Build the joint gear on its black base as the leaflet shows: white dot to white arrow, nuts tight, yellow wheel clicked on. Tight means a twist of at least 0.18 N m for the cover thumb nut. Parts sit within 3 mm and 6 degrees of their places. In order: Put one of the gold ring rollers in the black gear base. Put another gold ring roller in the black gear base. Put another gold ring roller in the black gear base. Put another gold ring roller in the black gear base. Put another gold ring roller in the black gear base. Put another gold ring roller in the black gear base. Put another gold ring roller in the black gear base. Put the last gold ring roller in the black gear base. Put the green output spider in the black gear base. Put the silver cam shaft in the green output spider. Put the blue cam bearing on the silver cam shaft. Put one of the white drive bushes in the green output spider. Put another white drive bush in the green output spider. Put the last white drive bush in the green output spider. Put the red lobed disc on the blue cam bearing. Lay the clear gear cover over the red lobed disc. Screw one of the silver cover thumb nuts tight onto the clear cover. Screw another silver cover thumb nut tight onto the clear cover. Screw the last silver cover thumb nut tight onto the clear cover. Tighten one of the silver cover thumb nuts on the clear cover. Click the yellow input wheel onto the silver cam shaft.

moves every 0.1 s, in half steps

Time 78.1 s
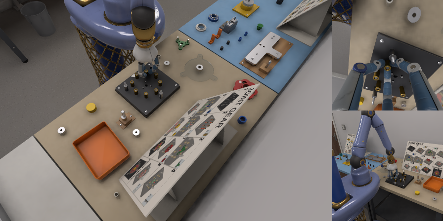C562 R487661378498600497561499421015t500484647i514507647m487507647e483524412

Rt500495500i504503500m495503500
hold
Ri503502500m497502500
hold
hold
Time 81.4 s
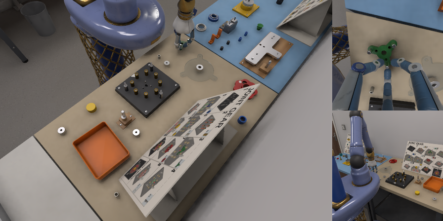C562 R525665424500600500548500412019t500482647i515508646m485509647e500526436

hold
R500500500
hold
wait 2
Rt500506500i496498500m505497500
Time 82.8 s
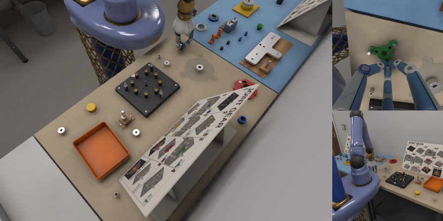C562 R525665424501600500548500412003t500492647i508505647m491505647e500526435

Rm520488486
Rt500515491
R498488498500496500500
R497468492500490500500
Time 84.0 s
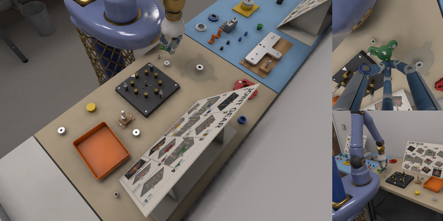C562 R511647396501600500595499469001t500493646i508504646m491505647e478517428

R463484424498438502500
R462486422498438502500
R460490421500438500500
R458494417500438500500
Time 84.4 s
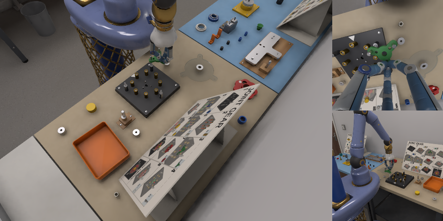C562 R504644382501600500600499508001t500493646i508504646m491505647e475518423

R458502415498442500500
R462512418498448502500
R467522434498458502500
R479528457498470500500
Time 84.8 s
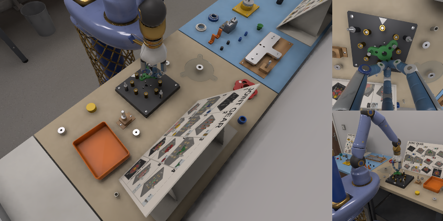C562 R495647364500600500588500547001t500493646i508504646m491504647e475521412

R490526479498484500500
R497518492498494500500
R500510498t500517490i477490484m525488482
Rt500513493i481492488m521490486
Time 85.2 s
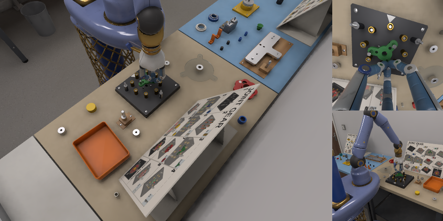C562 R494651362500600499586500551001t500493646i508504646m491504647e476523408

hold
hold
R498516502498502502500i481492487e516506495
R496534502e523514484
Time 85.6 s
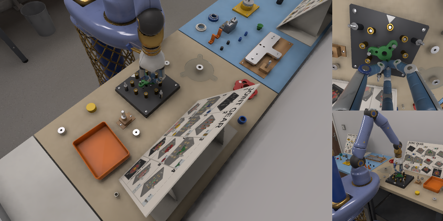C562 R494653362500600499586501551002t500493646i508504646m491505647e477524407

R496536500498502502500e519516479
R496528500t499516491i478491485m524489484
R498522502t499518489i476490483m526488481
R500518502t499513492i480493487m522490486
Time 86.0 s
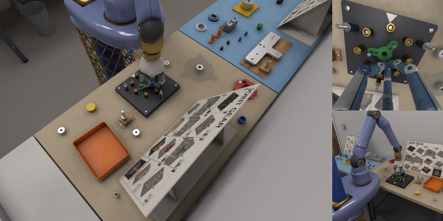C562 R494659362499600498586502550001t500494646i508504646m491505647e480527403

R500510500m521490486
Rt499514492i478491485m525488483
Rt499514492i479491486m523489484
Rt499512493i480492487m522490485
Rt499509495i485494491m517492490
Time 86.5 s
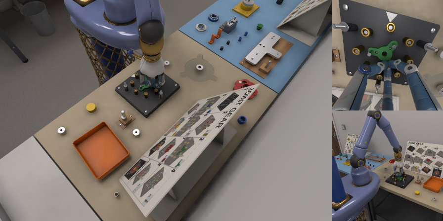C562 R494660362499600498587502550002t500493646i508505646m491505647e480527402

Rt500503498i494498497m506497497
Rt500499500i501500500m499500500
Rt500499500i501500500m499501500
Rt500499500i501501500m499501500
Rt500498500i501501500m499501500
Rt500493500i505503500m496503500
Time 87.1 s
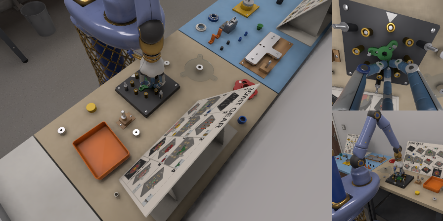C562 R494660362499600498586502550008t500490646i511506647m488506647e480527402

Rt500493500i506504500m495503499
Ri505503500m497502499
Ri501501500
Rt500499500
hold
Rm501500500
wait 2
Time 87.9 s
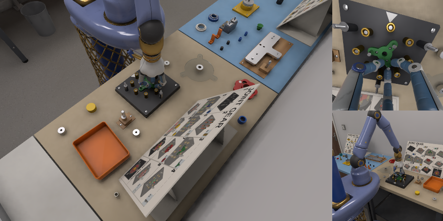C562 R494660362499600498586502550018t500483646i515509646m485509646e480527402

R500480500t500495500i504502500m496502500
R498460496500504500500
R484452479500522500500t500496500
R473456460500540500500
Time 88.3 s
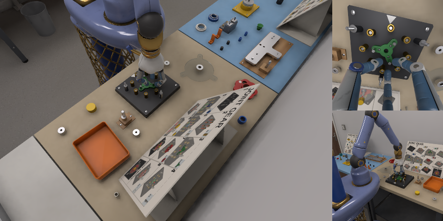C562 R492653361499600498590502544026t500479646i518510646m482511646e478525406

R468464448500552498500
R466470446502558498500
R466476448502560500500
R466480448500560500500
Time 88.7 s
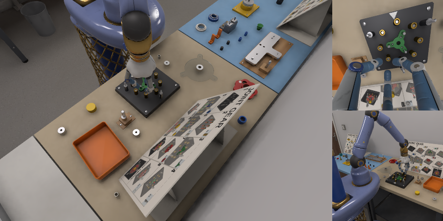C562 R486647351500600499599500510027t500478646i519511646m481511646e476525405

R466482450500560500500
R464482450500562500500
R466484448500560500500
R466486446500560500500
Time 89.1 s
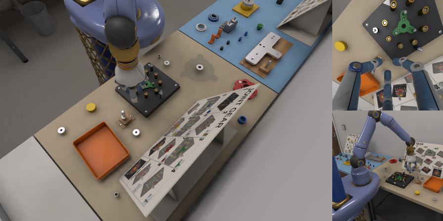C562 R479643340500600500594500466027t500478646i519511646m481511646e476527400

R464490446500556500500
R464494446500550500500
R471502456500538500500
R478510468498526500500e508520475
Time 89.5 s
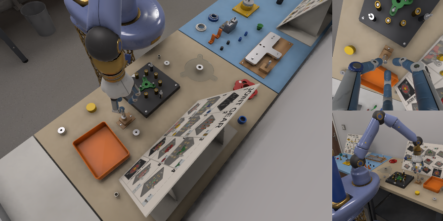C562 R471642328500600501572500430027t500478646i519511646m481511646e477532393

R487508483498514500500
hold
R500500500
hold
hold
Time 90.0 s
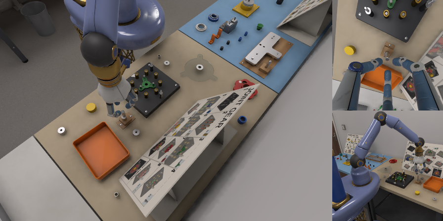C562 R470643326500600500567500426027t500478646i519511646m481511646e478533392

hold
R500514500500504500500
R500530502500508500500
R500538502
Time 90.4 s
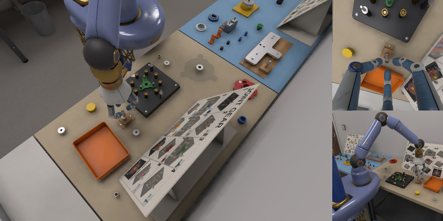C562 R470647326500600500565500424027t500478646i519511646m481511646e478535390

R500538502500502500500
R500532502
R500526500
R500514500
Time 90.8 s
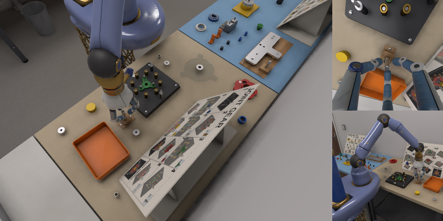C562 R470653326500600500565500424027t500478646i519511646m481511646e479538387

hold
hold
R500500500
Rt500503500i498499500m502499500
Rt500508500i493496500m507496500
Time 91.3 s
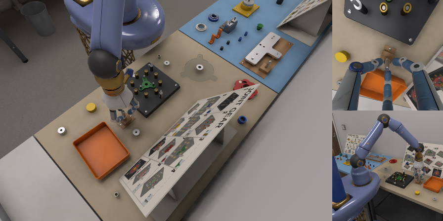C562 R470654326500600500565500424025t500480647i518510647m482510646e479538387

Rt500505500i496498500m504498500
Rt500506497i492495496m508495496
Rt500502500i498499500m501499500
Rt500503501i497498501m502498501
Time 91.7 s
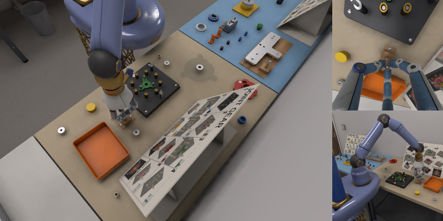C562 R470654326500600500565500424012t500486646i512507646m488507645e479538387

Rt500497502m497502502
Rt500501500i499499500m501500500
Rt500510495i488493493m513493493
Rt500519490i479488485m522487486
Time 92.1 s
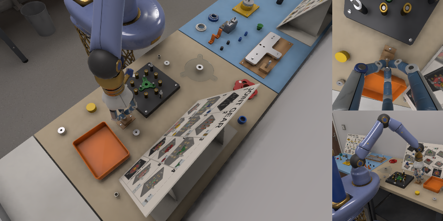C562 R470654326500600500565500424008t500487646i509505646m489507646e479538387

Rt500521488i476486482m525485482
hold
hold
hold
R500478500
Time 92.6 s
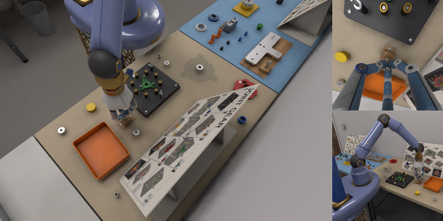C562 R470653326500600500565500424006t500489646i508504645m490506645e479538387

R502458504
R510450521
R521452545
R533460568
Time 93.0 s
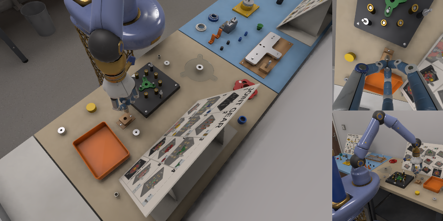C562 R473643332500600500565499424005t500489646i508504645m490506645e478532394

R540470585500500502500
R543478595
R545484595
R543492591
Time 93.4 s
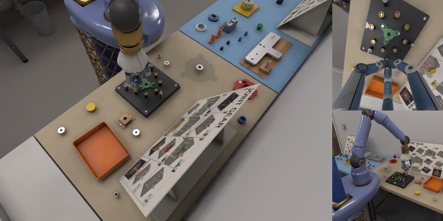C562 R482639352500600499564499424005t500489646i508504645m490506645e477522411

R538500582502502502500
R528508562
R519516541
R509516519
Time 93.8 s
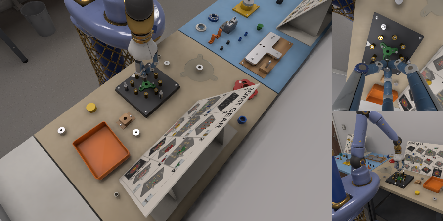C562 R487642364499600499564500423005t500489646i508504645m490506645e476519418

R502510506
R500504500
hold
hold
hold
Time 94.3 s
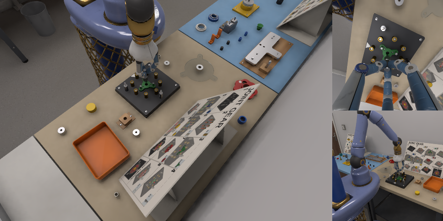C562 R487643364499600500564500423005t500489646i508504645m490506645e477520418

R500512500498498502500i478488483m523485482
R500526502498496502500
R500528502
R500520502
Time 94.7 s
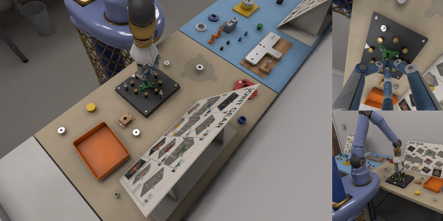C562 R487647364498600499565501424005t500489646i508504645m490506645e479521415

R500516500
R500516500
R500516500
R500514500
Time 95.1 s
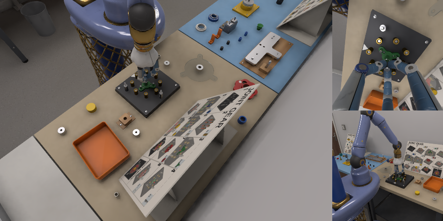C562 R487651364498600499565500424005t500489646i508504645m490506645e481523413

R500508500
hold
R498500500
hold
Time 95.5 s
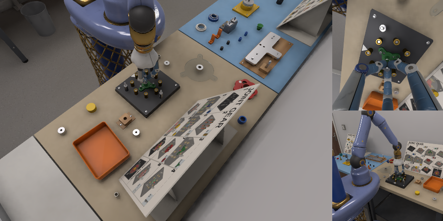C562 R487652364498600499565500424005t500489646i508504645m490506645e482523412

R500500500t500515492i483491489m518488488
Rt500505498i494497497m506496497
Rt500499500i501500500m499500500
Rt500499500i501501500m499501500
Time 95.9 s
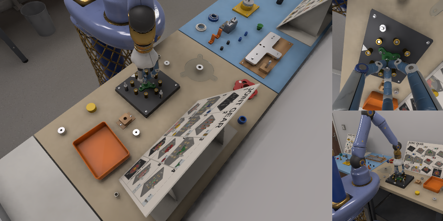C562 R487652364498600499565500424009t500487646i510505646m489507646e482523412

Rt500498500i501501500m499501500
Rt500498499i501501499m499501499
Rt500494500i506503500m495502500
Rt500493500i508505500m493503500
Ri507504501
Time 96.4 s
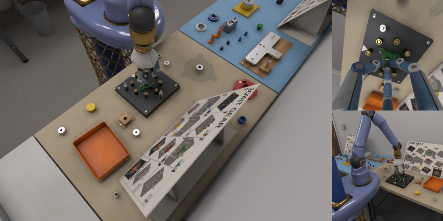C562 R487652364498600499565500424020t500481646i514508645m484509646e482523412

Rt500497501
Ri502501501m499501501
hold
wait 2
R500480500t500497500i502501500m498501500
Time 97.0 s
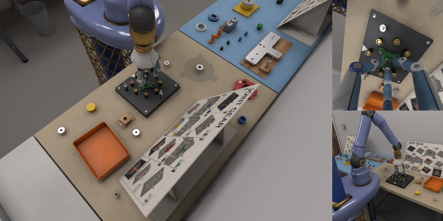C562 R487652364498600499565500424027t500478647i519511646m481511647e482523412

R506460500t500493500i506504500m494503500
R530458498498498500500
R558466492496498502500
R584474490492498503500i502501500e530502524
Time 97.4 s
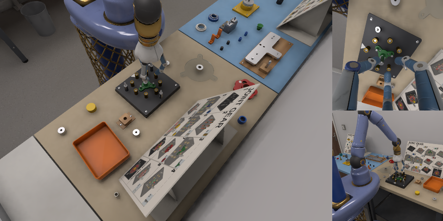C562 R494644363498600497566499425040t500472647i524514646m476514647e481521417

R598478493490500501500e538506523
R602482495490500501500
R604486495490498501500
R604490495490498499500
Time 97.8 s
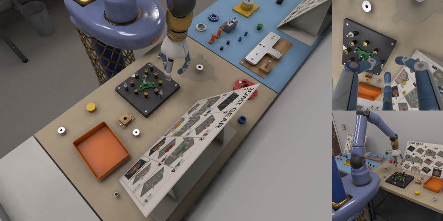C562 R512640362496600491566496425041t500472647i525514646m475514647e490523422

R606494496490498499500
R604500495492498499500
R604506493494498498500
R603512489496498496500
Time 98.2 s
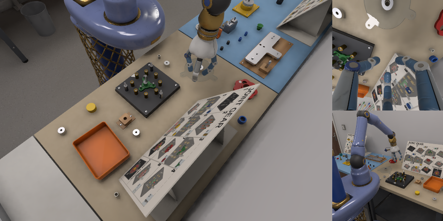C562 R537639361497599484567491426041t500472647i525514646m475514647e501529423

R601518485
R598524473500498494500
R591530461
R583534448502498494500
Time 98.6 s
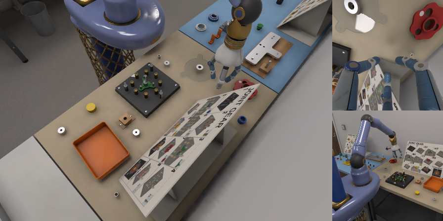C562 R556643357499599484568489427041t500472647i525514646m475514647e513540417

R576536436502498494500
R565532421502498494500
R558530416504498494500
R548524414
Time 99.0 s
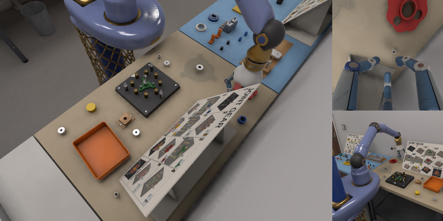C562 R574651341501599486568489427041t500472647i525514646m475514647e521558404

R540522421502500494500
R528518436
R517514453500498496500
R508508473
